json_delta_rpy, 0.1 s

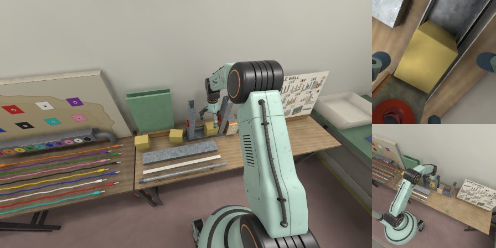R 565 -84 126, -8 -9 -99, 100 0 -8, 106, tips 0 -61 146, 52 31 146, -52 31 147. Base. Head -12 50. Camera 45 194 759, 63 -13 -77, -21 -98 0

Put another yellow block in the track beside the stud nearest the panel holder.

{"arm": {"position": {"x": -0.4, "y": 1.1, "z": 17.1}, "grip": 0.75}}
